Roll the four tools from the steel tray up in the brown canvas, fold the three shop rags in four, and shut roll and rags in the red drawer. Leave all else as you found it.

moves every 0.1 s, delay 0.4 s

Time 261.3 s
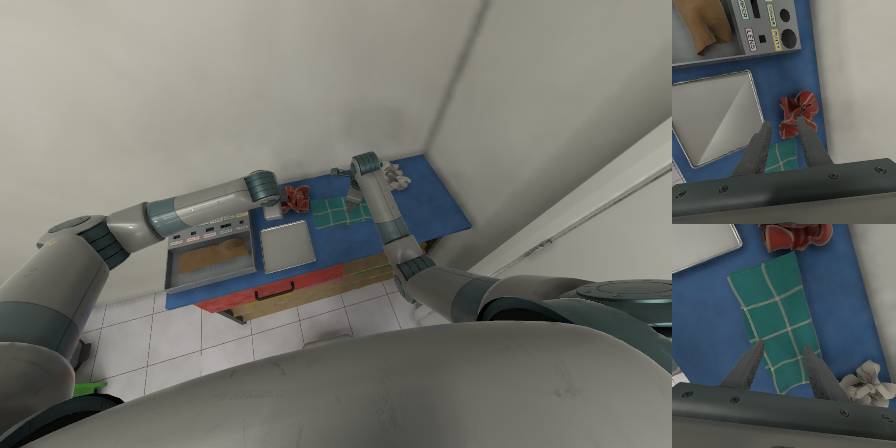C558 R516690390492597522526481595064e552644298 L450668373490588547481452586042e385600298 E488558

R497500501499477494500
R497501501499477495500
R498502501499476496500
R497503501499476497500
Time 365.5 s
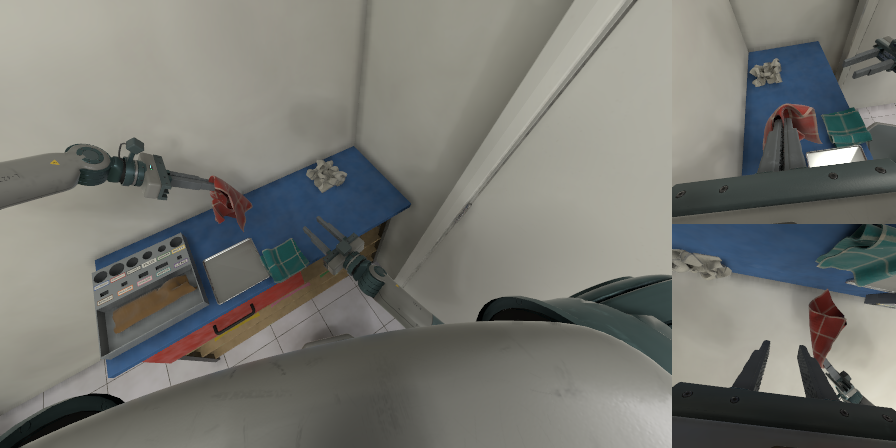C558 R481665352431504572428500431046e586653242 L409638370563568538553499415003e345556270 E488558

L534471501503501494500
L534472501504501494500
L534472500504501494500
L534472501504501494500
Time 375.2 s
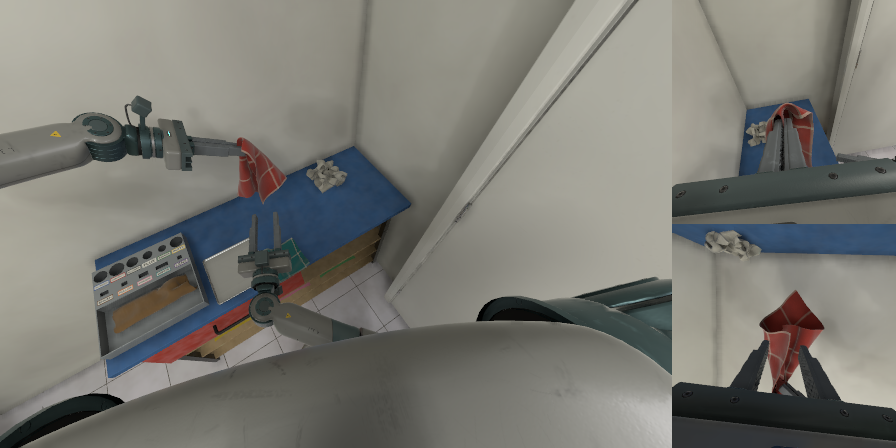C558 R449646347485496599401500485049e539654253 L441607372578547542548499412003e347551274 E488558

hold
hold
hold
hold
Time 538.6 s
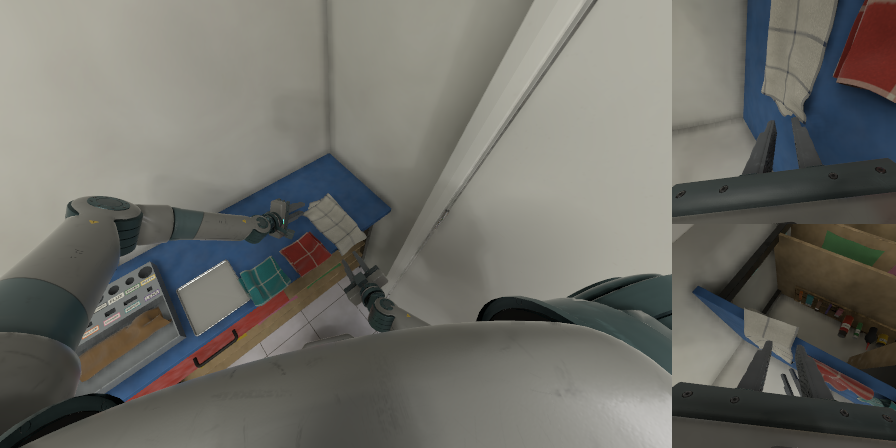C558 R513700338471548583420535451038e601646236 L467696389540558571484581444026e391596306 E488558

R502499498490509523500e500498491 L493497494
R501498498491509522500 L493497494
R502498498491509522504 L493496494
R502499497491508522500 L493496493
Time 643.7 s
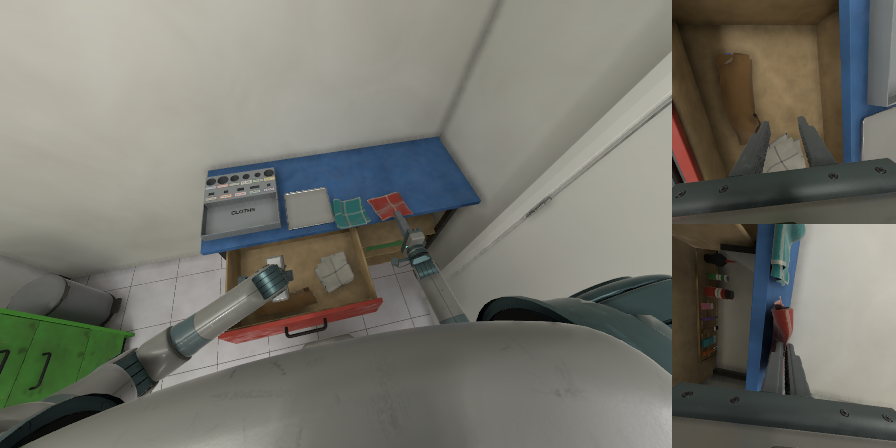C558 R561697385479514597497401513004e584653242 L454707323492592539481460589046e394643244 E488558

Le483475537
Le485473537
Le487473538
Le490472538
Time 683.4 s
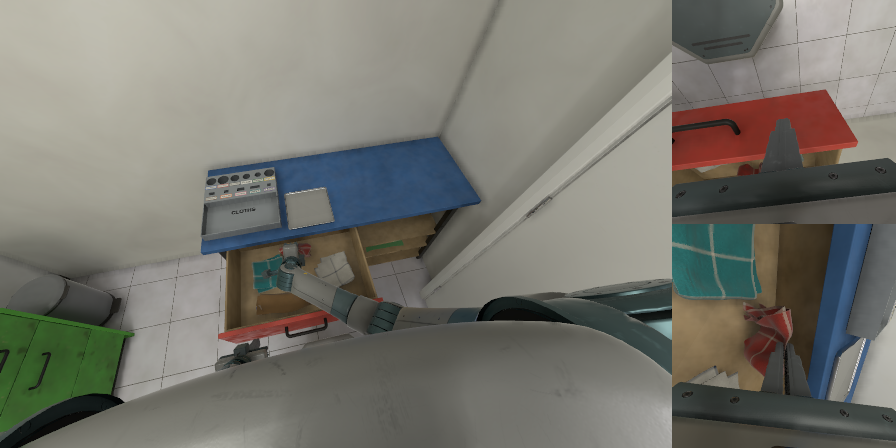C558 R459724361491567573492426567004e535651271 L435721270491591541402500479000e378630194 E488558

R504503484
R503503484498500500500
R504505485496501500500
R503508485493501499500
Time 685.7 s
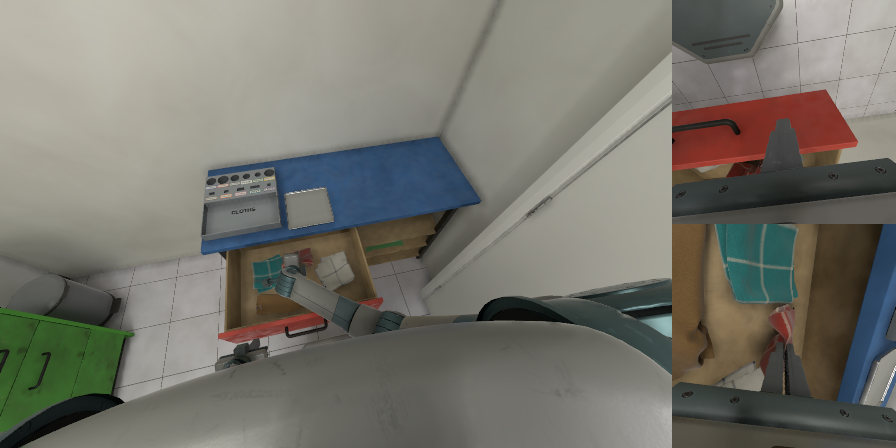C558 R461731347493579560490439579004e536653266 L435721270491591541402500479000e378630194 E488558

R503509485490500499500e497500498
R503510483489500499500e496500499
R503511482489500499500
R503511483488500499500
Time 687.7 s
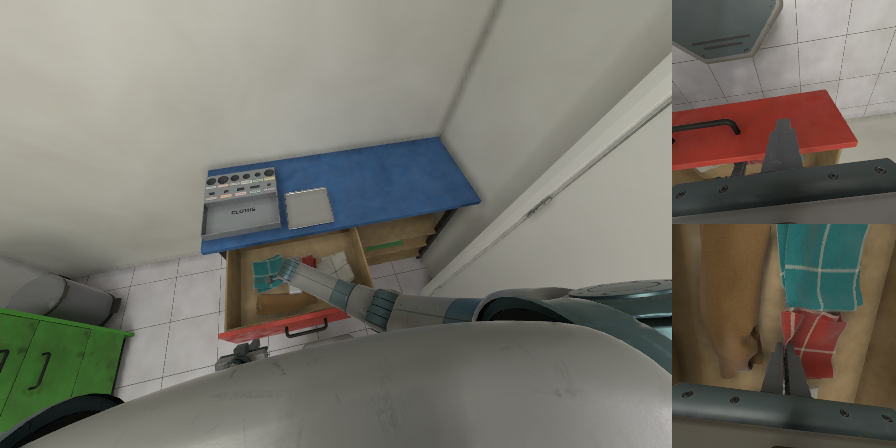C558 R463747333497597523489477597004e534649278 L435721270491591541402500479000e378630194 E488558

R501499498
R501498496
R502498494
R502498493500500499510
R502498495500500499505
R501498496500500499505
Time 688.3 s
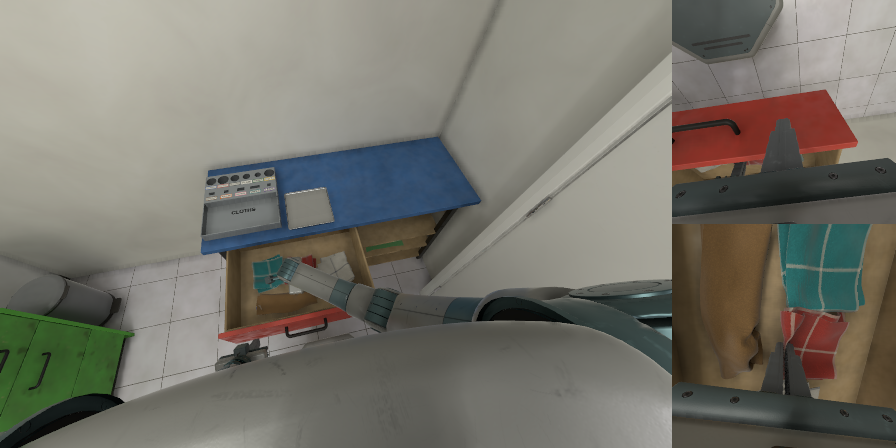C558 R463747332497597522489478597004e533649279 L435721270491591541402500479000e378630194 E488558

R500497498
R500497498499500500508
R501497499
R501497499499500500506
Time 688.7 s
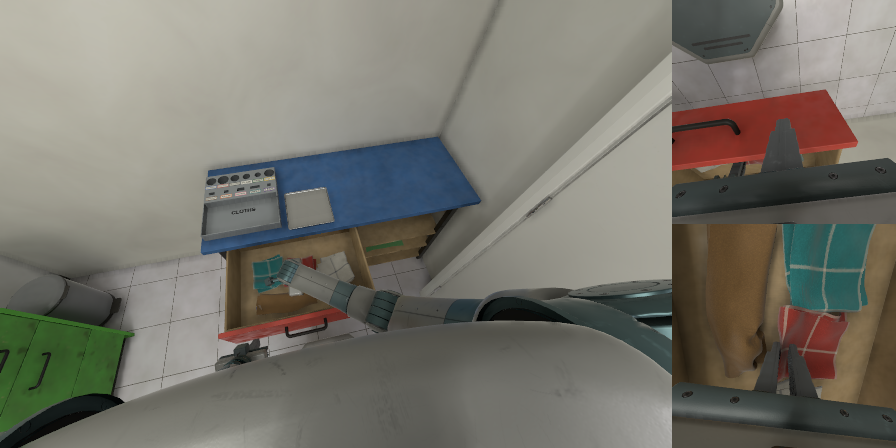C558 R463747331498598522489478597008e534649278 L435721270491591541402500479000e378630194 E488558

R501496499499500500500
R501495498499500500507
R501494498
R501494498499500500507
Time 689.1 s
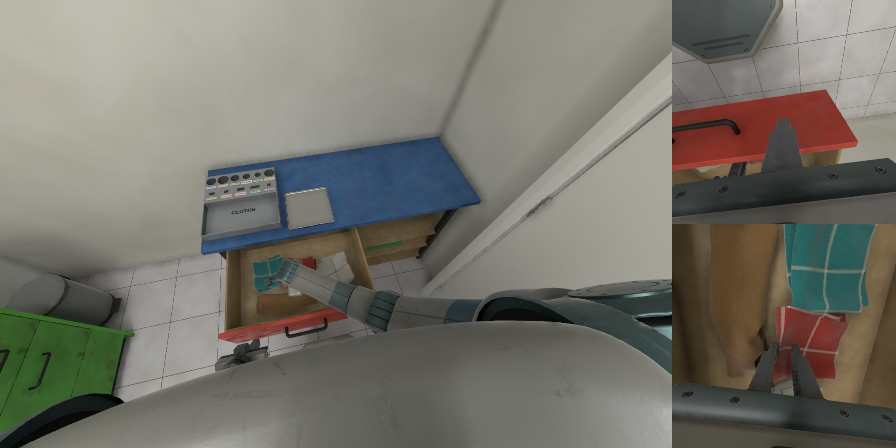C558 R463746330498598521488478597022e534649277 L435721270491591541402500479000e378630194 E488558

R501494498
R501493498499500500500
R501488498
R501483498499500500505
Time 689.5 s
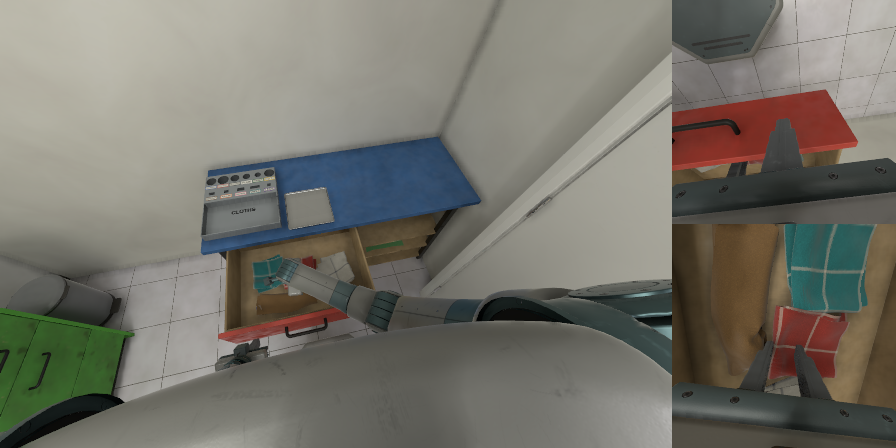C558 R463745330498598520488479597035e534649277 L435721270491591541402500479000e378630194 E488558

R501478498
R501476497500500500503e509502501
R501475497
R501474498
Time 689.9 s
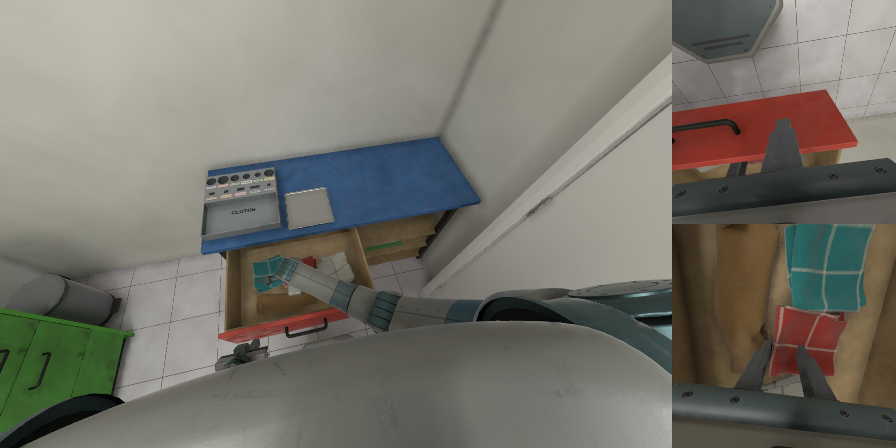C558 R463743329498598520488480597042e535650277 L435721270491591541402500479000e378630194 E488558

R503471500
R505468501501500500500
R506465503502500500500
R507464504
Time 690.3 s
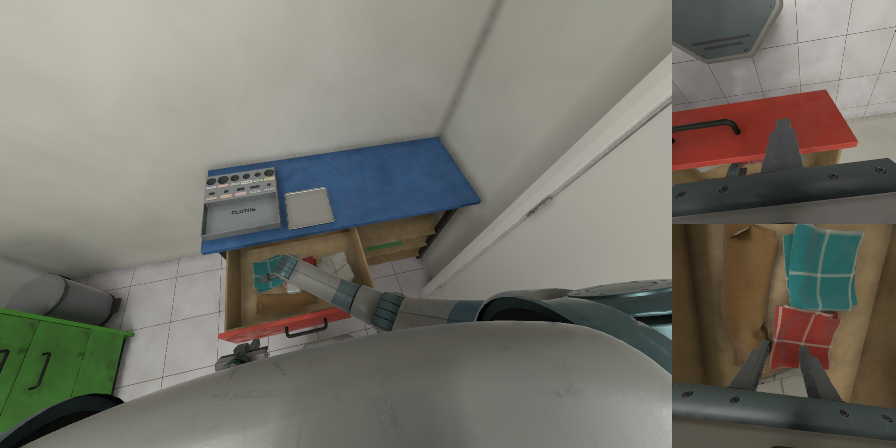C558 R463736329498598519488481597050e538650277 L435721270491591541402500479000e378630194 E488558

R507463505503500500500e511500504
R508463505
R507463505503500501500
R507465504
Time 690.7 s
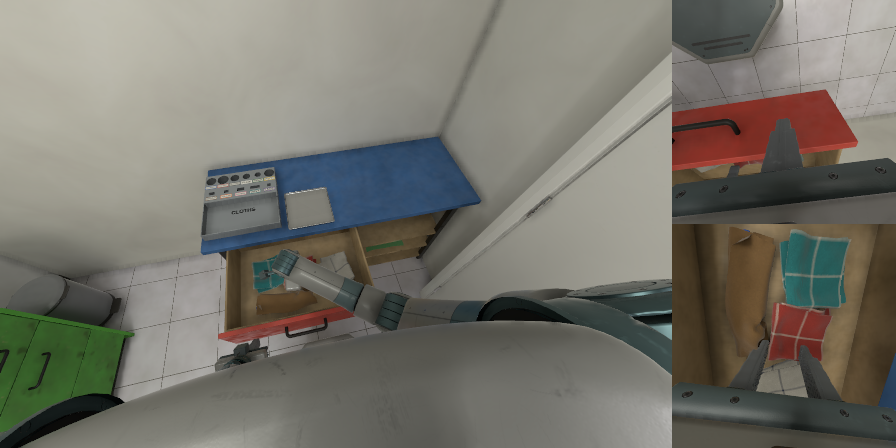C558 R464727329498598520488480597050e541651277 L435721270491591541402500479000e378630194 E488558

R505474503
R504484501501500500500
hold
hold
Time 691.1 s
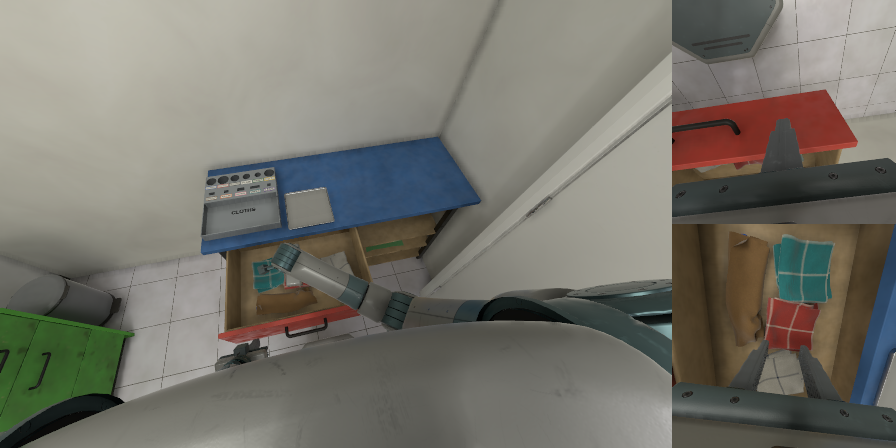C558 R466716331498597523488477597050e544651278 L435721270491591541402500479000e378630194 E488558

hold
hold
R509490502502499500507
R518480505504499500515e519501504
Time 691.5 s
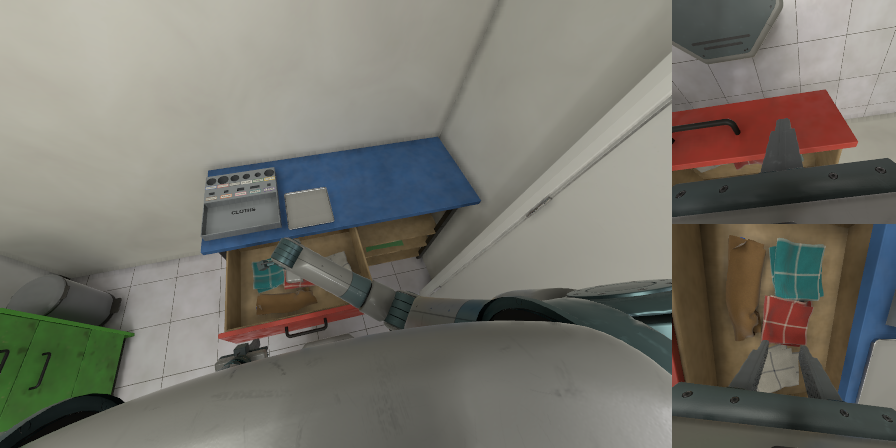C558 R467709332497597524488476596050e545651278 L435721270491591541402500479000e378630194 E488558

R526472508506499501500
R529468508506499501507
R531468508506498501500
R531467509506498501508
R530467509506498501500e529499505
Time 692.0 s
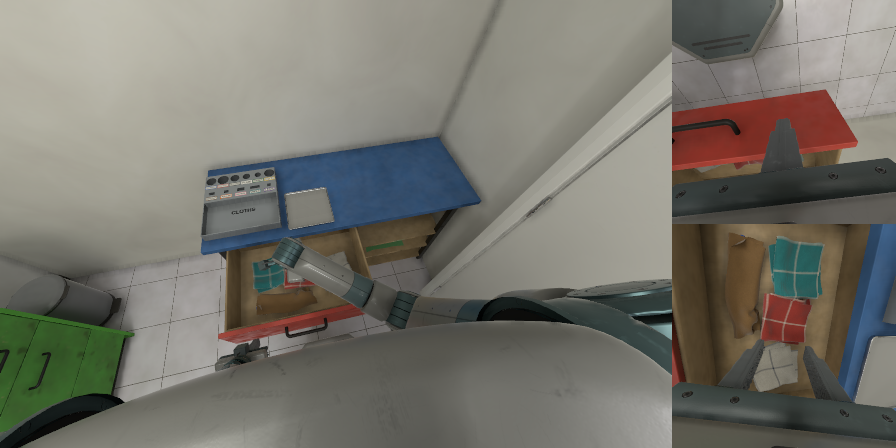C558 R469707332497597526488474596065e547652278 L435721270491591541402500479000e378630194 E488558

R531468509507499501508e530498506
R537474510508499501500e537497504
R544481512509499501508e546497500
R550487514510499501500e553495496
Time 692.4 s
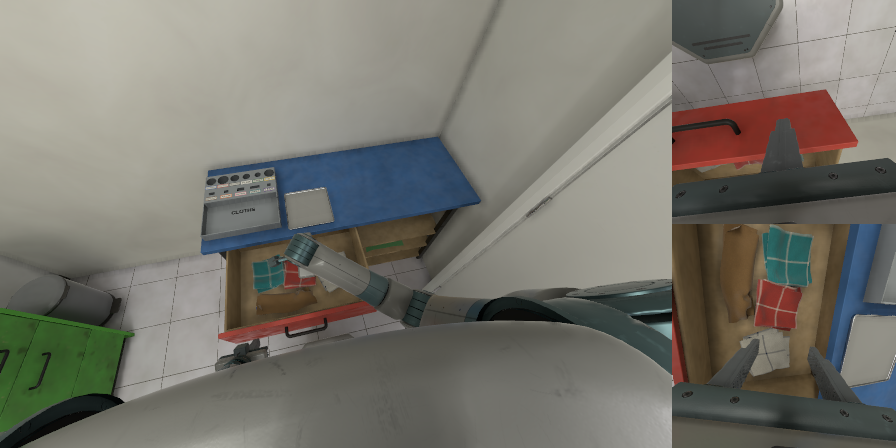C558 R478698335495595532487468594080e556652279 L435721270491591541402500479000e378630194 E488558

R552489515510499501508e556493493
R553489516511499502500e558491492
R553489516511499502508e559488491
R553490516511499502500e560486490
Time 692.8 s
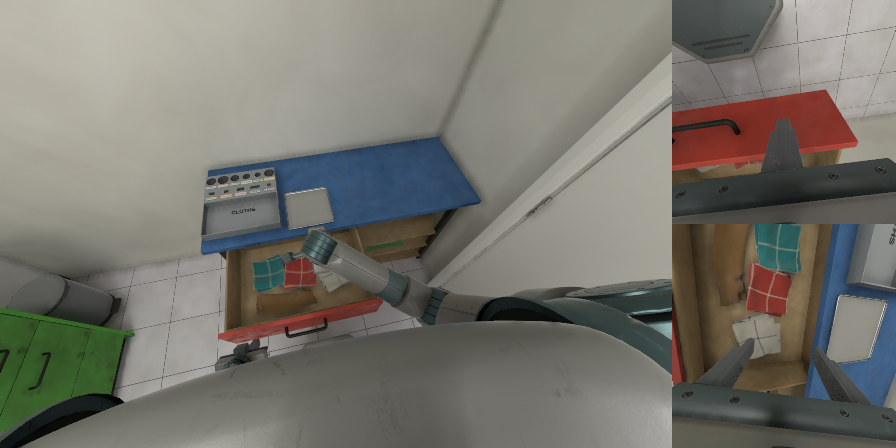C558 R488689338494592539486460591096e568651280 L435721270491591541402500479000e378630194 E488558

R552490516511499502508e559483489
R553490515511499502500e558480488
R553489515511499501508e558477487
R552489515511499501500e557474486
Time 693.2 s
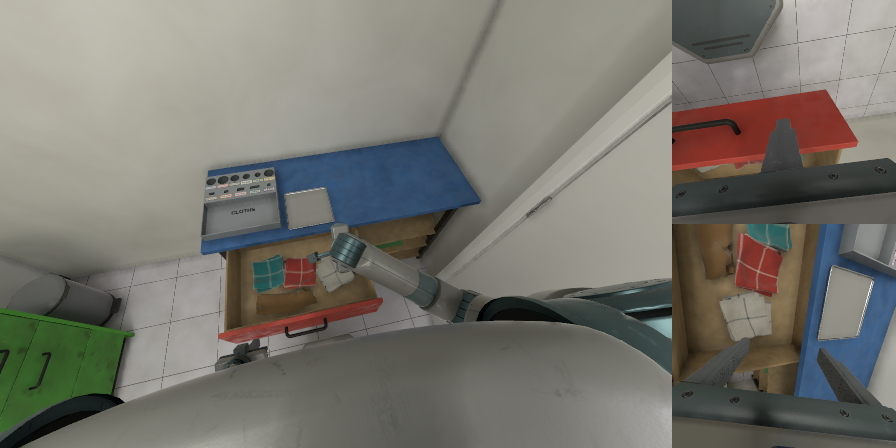C558 R504686343492587549486450586112e585649278 L435721270491591541402500479000e377630194 E488558

R550490515510499502500e553473486
R536492511508499501500e539479489
R521495505e523488493
hold
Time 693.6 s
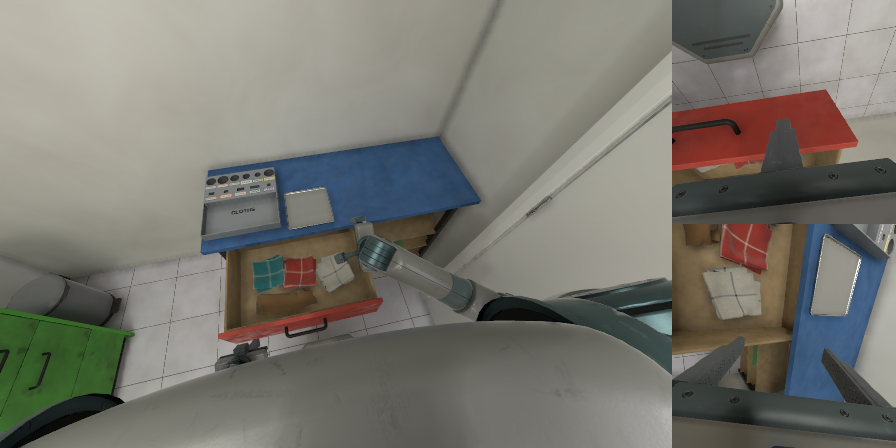C558 R520683348489580558486441579128e603643274 L435720270491591541402500479000e377630194 E488558

hold
R501499500500500500500
hold
hold
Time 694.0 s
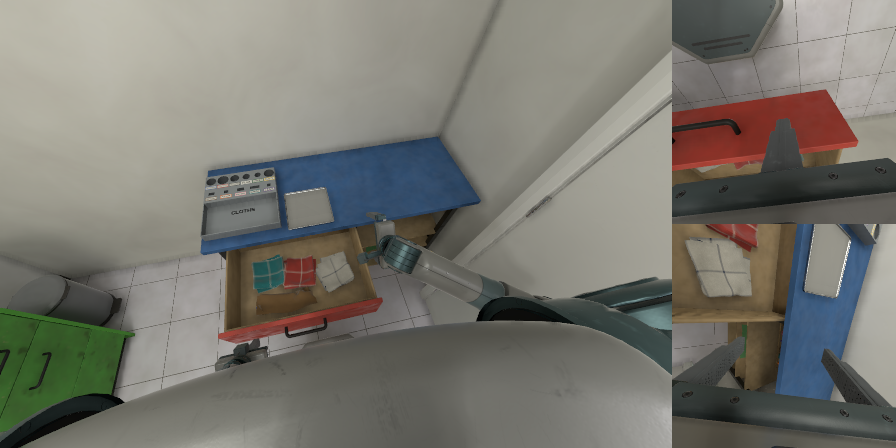C558 R532681352488575565486433573128e616637271 L435721270491591541402500479000e377630194 E488558

hold
L500502502
L499505506501501501500
L499508509
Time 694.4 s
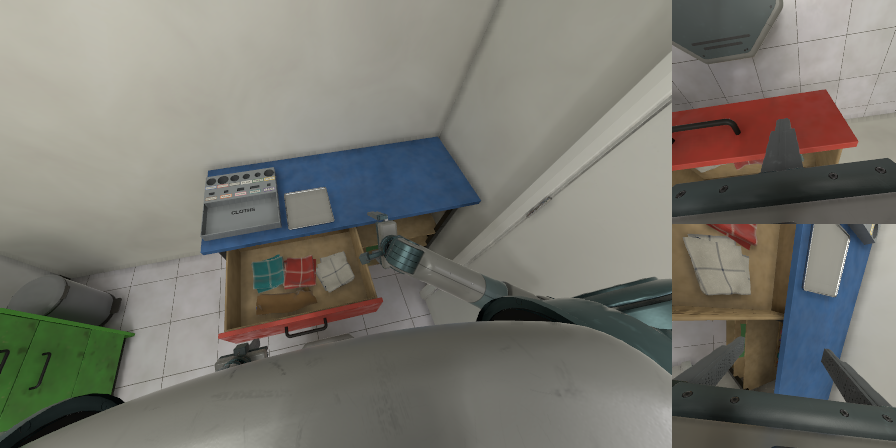C558 R533680353487574566486433573128e617636271 L435721270491591541402500479000e377630194 E488558

L498509510502501501500e502504508
L498507509
L498504508502500500500
L498502508
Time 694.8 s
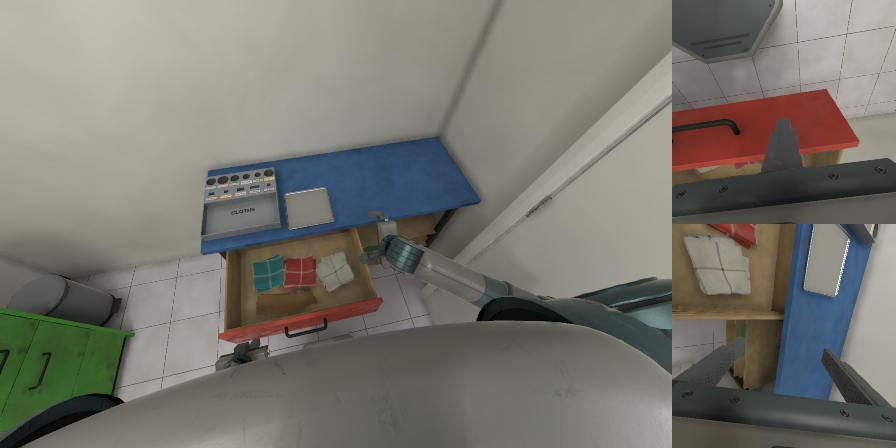C558 R533680353487574566486433573128e617636271 L435722271491591542402500479000e377630195 E488558

L498501508
L498501509501500500500
L498500509
L498500511502500501500
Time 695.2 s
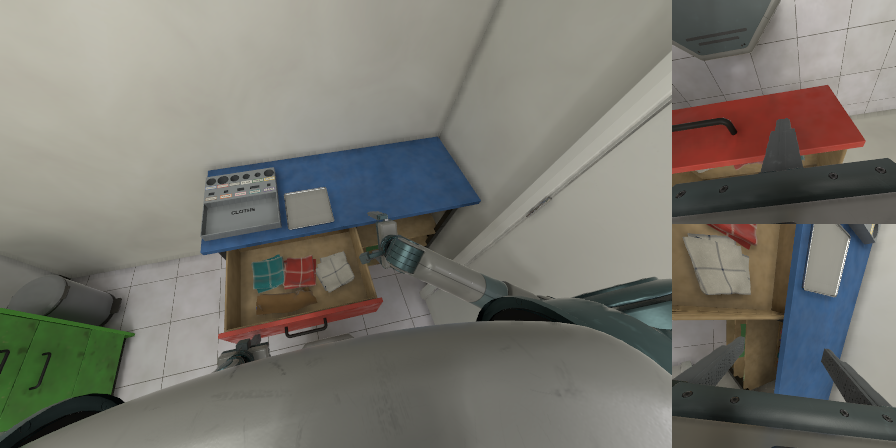C558 R533681353487574566486433573128e617636271 L434724274491590543402500480000e378631197 E488558

L497499515
L496499519504500501500
R500500500 L495499522
L495499522504500501500
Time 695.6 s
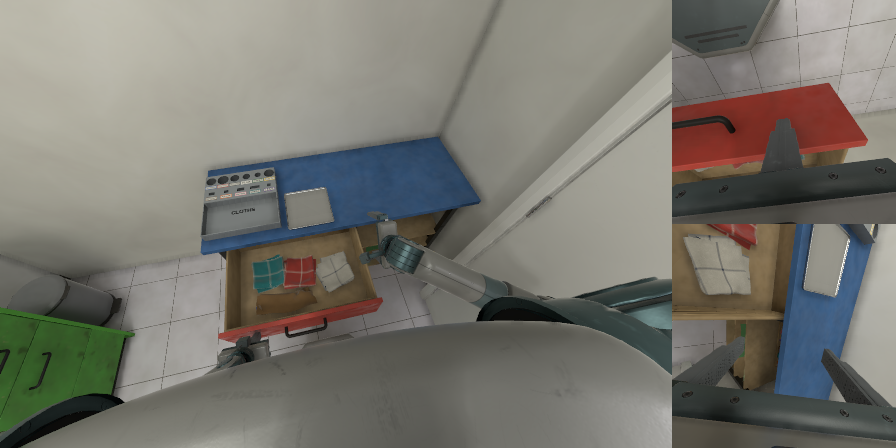C558 R533680353487574566486433573128e617636271 L434724276491590543402500480000e378632198 E488558

L495499523504500501500
L494499526505500501500
L493499531506500501500
L493499535507500501500e502505514
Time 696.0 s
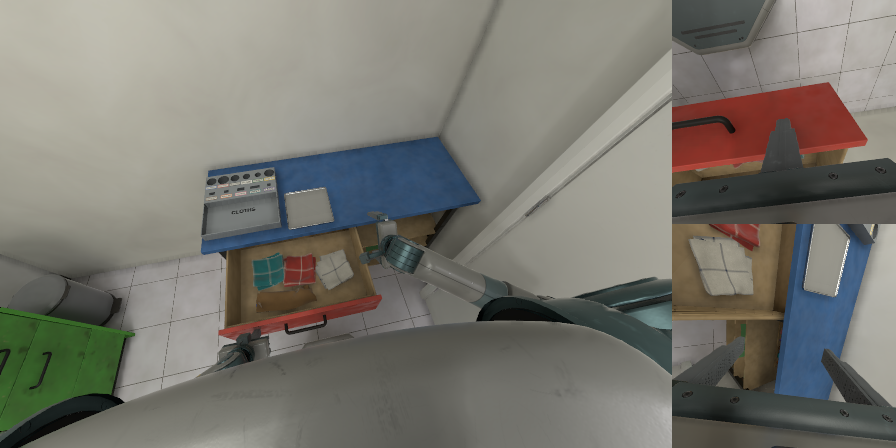C558 R533680353487574566486433573128e617636271 L433724279490589544402500479000e378633200 E488558

L492499538507500501500e502506516
L492499538507500501500e503506516
L492499538507500502500e504506515
L492499538507500502500e504506515
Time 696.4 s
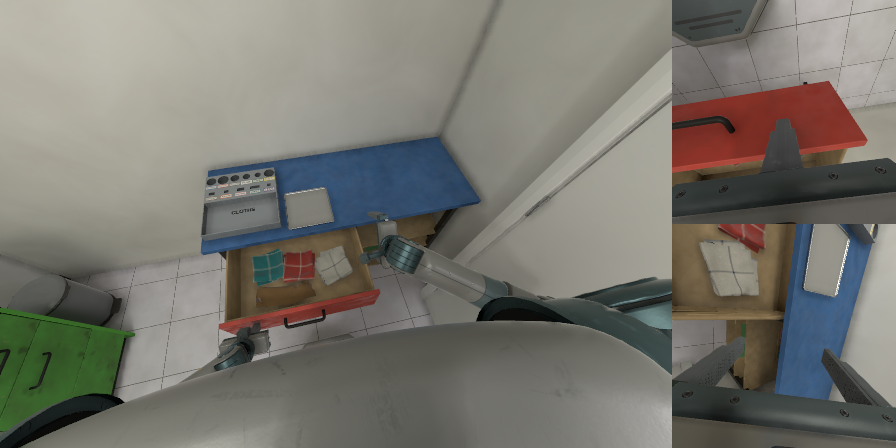C558 R533680353487574566486433573128e617636271 L432724284490588547402500479000e379633202 E488558

L492498538508500502500e504506515
L492498538507500501500e504506515
L493498538507500501500e504506514
L493498538507500501500e505506514
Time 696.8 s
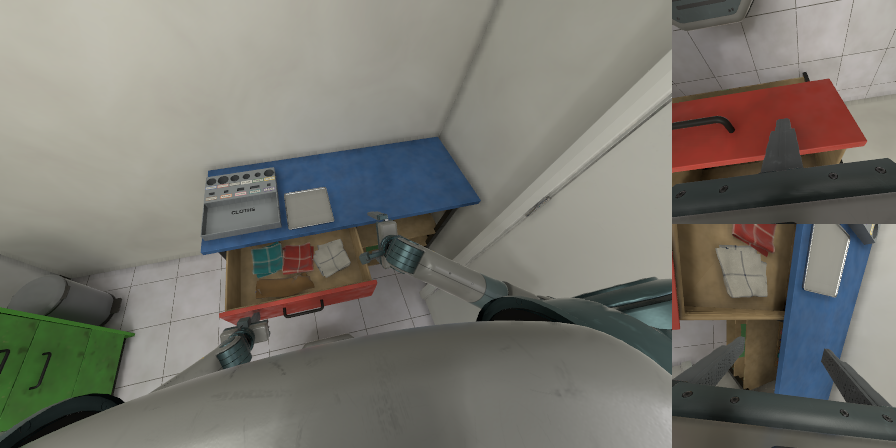C558 R533680353487574566486433573128e617636271 L430725293489585551402499479000e379635206 E488558

L493498537507500501500e505505515
L493498537507500501500
L493497537507501501500
L493497537507501502500
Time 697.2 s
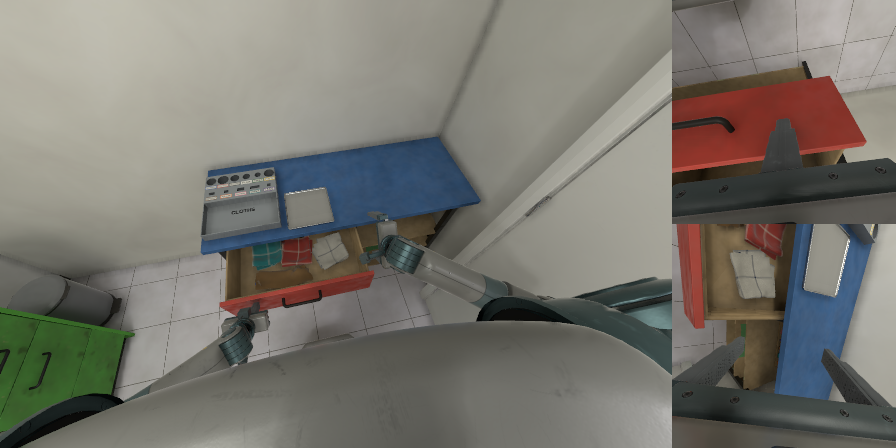C558 R533680353487574566486433573128e617636271 L428725302488582556402500479000e380636210 E488558

L493497538507500502500
L493497538508500502500
L493497538508500501500
L493497537508500501500
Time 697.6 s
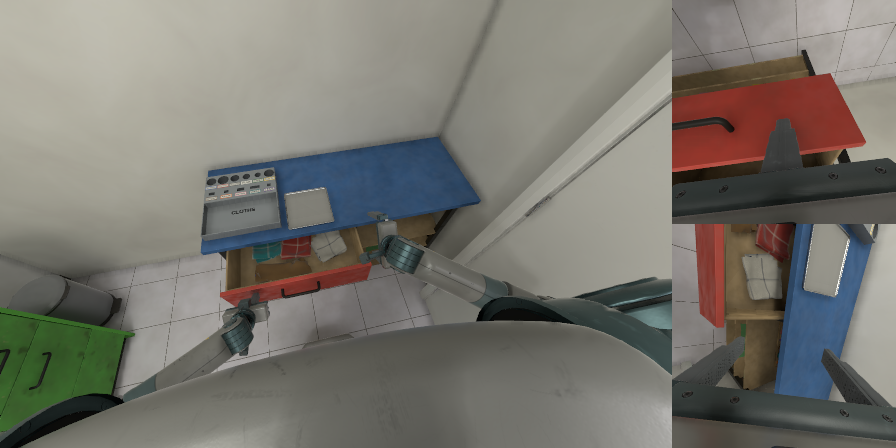C558 R533680353487574566486433573128e617636271 L426725311487579560402500479000e382638213 E488558

L493496537507500501500e505504518
L493496537507501501500
L493496536507501501500
L494496533
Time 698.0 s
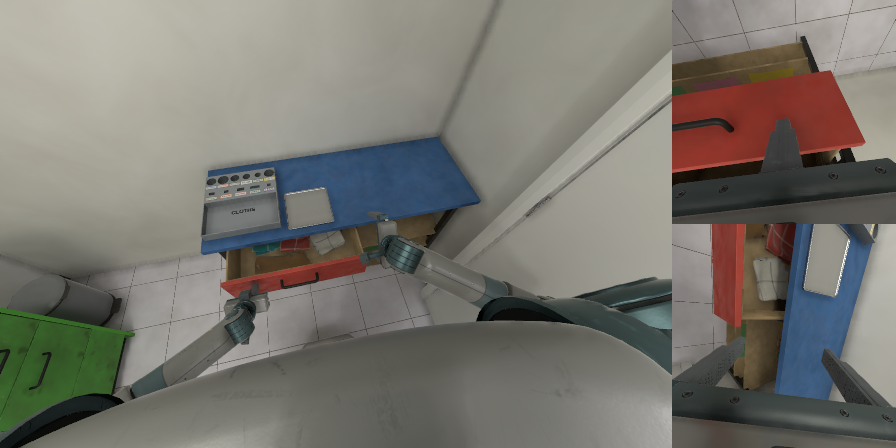C558 R533680353487574566486433573128e617636271 L424725320486575565402499479000e384640217 E488558

L495496529506500501500
L496496526505500501500
L496495525505500501500
L496495524505500501500
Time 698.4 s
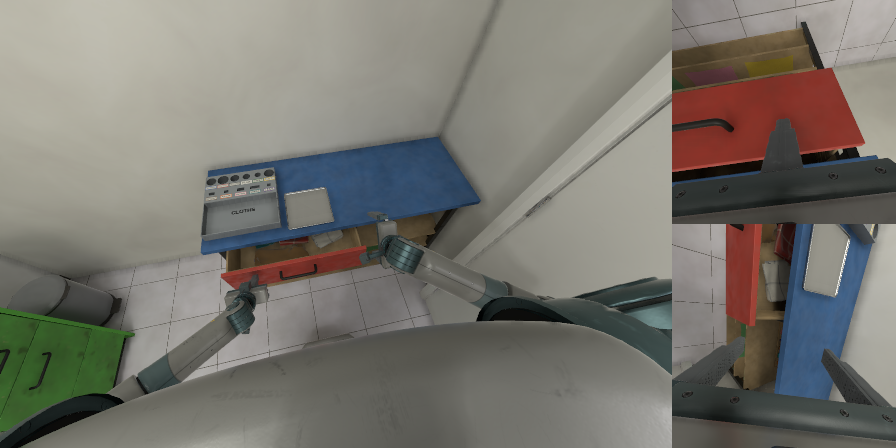C558 R533680353487574566486433573128e617636271 L422725329485571568402500479000e385641221 E488558

L496495524
L496495525505500501500
L496495524
L497495522
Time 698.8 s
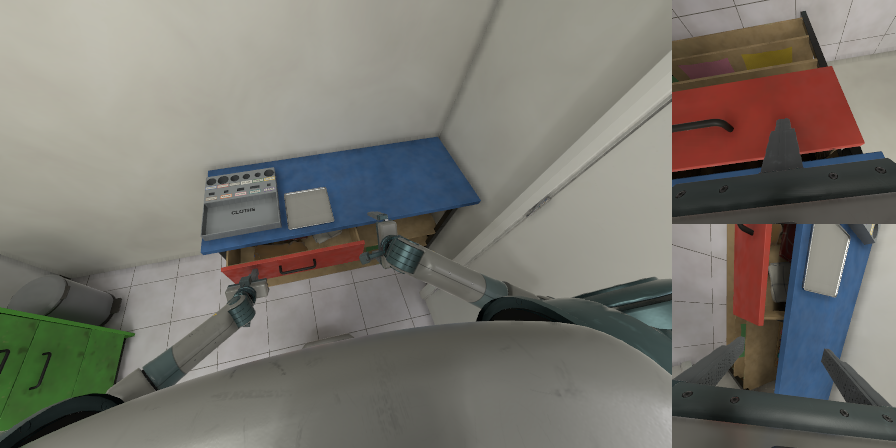C558 R533680353487574566486433573128e617636271 L421725334485569570402499479000e387642224 E488558

L497495520504501500500
L498495518e501501511
L498495517e501501510
L498495517503500501500e502501510
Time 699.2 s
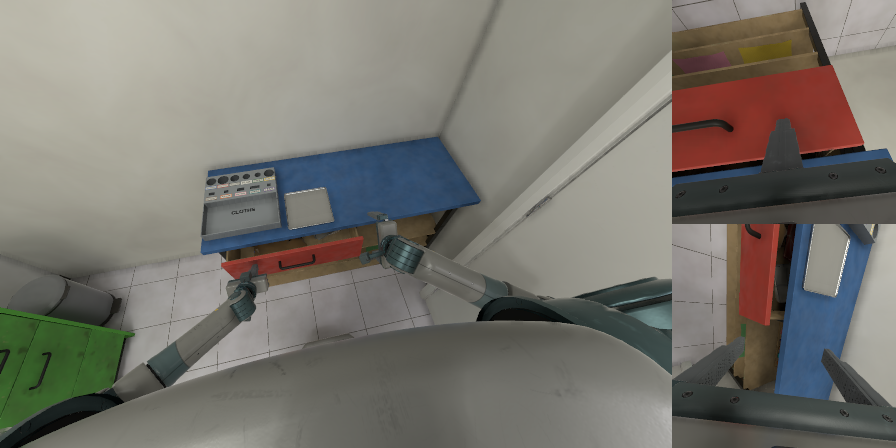C558 R533680353487574566486433573128e617636271 L420725339484568572402499479000e389643227 E488558

L498495517503500501500e503501510
L498495517
L498495517
L499495514503501500500
